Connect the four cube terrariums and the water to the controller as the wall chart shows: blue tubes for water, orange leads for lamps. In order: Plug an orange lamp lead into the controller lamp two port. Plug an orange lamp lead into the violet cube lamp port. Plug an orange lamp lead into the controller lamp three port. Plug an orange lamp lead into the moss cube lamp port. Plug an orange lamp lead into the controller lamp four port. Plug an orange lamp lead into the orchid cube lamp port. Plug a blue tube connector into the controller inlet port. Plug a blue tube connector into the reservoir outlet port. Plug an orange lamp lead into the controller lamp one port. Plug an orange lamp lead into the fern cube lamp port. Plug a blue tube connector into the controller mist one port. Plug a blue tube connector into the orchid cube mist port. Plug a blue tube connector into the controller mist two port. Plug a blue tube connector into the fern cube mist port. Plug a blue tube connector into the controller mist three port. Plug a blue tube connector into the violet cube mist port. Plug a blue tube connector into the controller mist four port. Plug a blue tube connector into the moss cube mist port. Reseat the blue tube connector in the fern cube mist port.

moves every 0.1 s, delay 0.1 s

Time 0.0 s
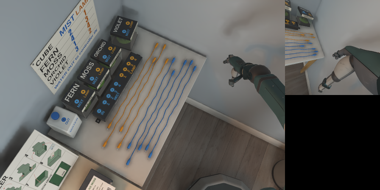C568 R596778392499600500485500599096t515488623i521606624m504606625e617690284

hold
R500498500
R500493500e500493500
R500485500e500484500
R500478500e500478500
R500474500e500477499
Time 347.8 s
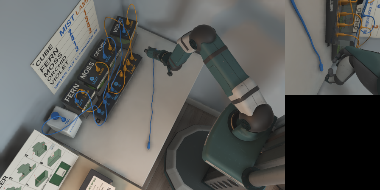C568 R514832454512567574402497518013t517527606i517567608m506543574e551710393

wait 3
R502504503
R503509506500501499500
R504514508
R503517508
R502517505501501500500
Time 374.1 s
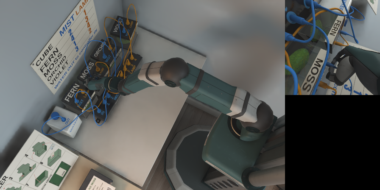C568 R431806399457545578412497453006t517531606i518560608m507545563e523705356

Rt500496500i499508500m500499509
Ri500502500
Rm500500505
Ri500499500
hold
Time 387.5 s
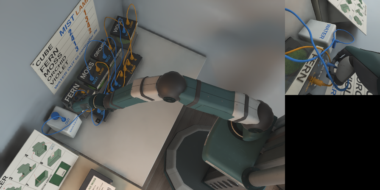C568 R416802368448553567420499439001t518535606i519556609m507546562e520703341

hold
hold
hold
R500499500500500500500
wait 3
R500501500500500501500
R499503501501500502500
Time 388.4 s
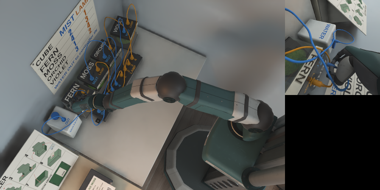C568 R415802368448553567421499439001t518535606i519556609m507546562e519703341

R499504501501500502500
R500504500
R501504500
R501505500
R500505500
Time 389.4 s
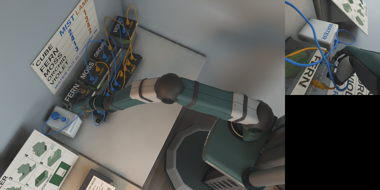C568 R415805368447551568421497439001t517535606i521557609m507545563e518706341

Rt503517490i502482488
Rt503518490i504482488
hold
R501504500
R501506500
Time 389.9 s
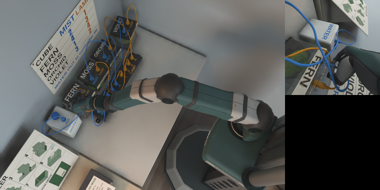C568 R415805368447551568421498439000t516535606i518556608m507545563e518706341

R501508501
R500508501
R501509501
R501510501
R501511501
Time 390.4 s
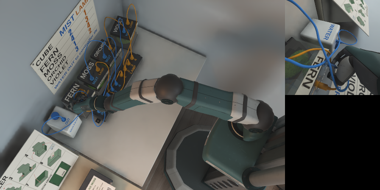C568 R415806368446551568421497439000t515535606i518556608m507545563e518708341

R501511501
R501512501
R501509501
hold
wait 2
R501503501t504516492i503484490m500500501
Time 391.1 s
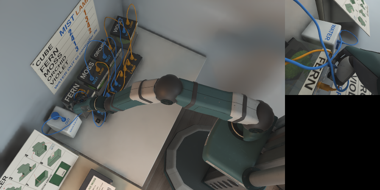C568 R415808368446551568421497439000t515535606i518556608m507545563e518709341

R501498501t503507497i501495495m500499505
R501497501t502496501i499507499m500499509
Rt501491501i499511500m500501508
Rt500492500i498512500m499500507
Rt500492501i499508500
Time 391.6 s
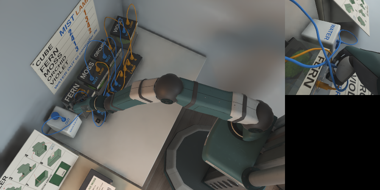C568 R415807368447551568421498439009t517530607i518564608m507544571e518708341

Rt500497500i500502500m500499502
hold
Ri500499500
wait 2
Rt498489502i498512502
R500499500t498488503i498512503
hold
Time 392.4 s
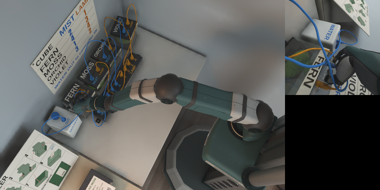C568 R415807368447551568421498439019t517523607i517571608m506544574e518708341

R500499500
R500499500
R500498500
hold
R500499500
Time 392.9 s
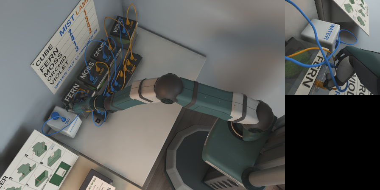C568 R415806368447551568421498439033t515514609i515580611m506543574e518707341

hold
hold
R506494493500499500500
R512488486
R517483480500498500500
R521480477500497500500
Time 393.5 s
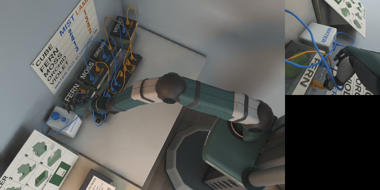C568 R418803364446551567422498438033t515514609i515580611m506543574e519703340

R524479477500497500500
R526479479499497500500
R529480483
R532482489498500501500
R536485496497502502500
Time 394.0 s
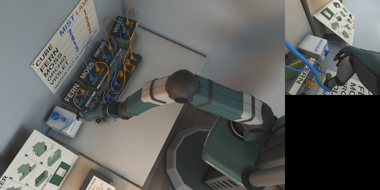C568 R432792353443551564424497435033t515514609i515580611m506543574e526687335

R538489503496503503500
R538493510495505504500
R537495514494506504500
R537497516494507504500
R537497517494507505500
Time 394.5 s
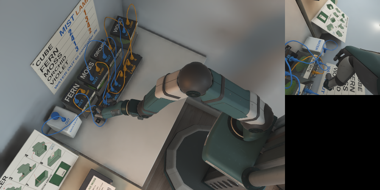C568 R452787356444554563420486442033t515514609i515580611m506543574e533677336

R538497518494508505500
R538497518494508505500
R537497518495508505500
R536497517495508505500
R534498516495508505500
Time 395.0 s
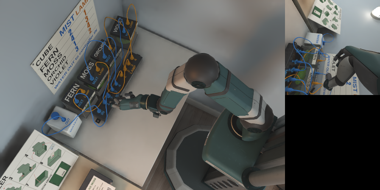C568 R471785365448556565415473455033t515514609i515580611m506543574e537674341

R531498515496507505500
R524499512497506503500
R516499508498504502500
R509499505
R504500503500501501500
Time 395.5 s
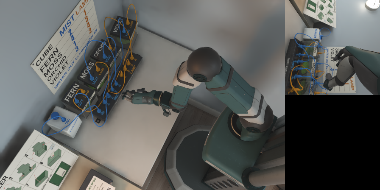C568 R484785370451557566413465466033t515514609i515580611m506543574e540673346

hold
hold
hold
hold
hold
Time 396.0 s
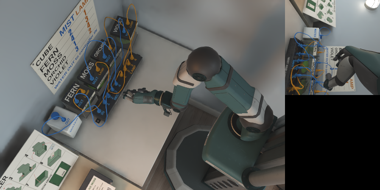C568 R485785371451557566413464466033t515514609i515580611m506543574e539674347

hold
hold
hold
hold
hold
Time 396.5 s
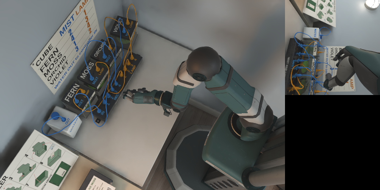C568 R484785371451557566413464466033t515514609i515580611m506543574e539674347

done
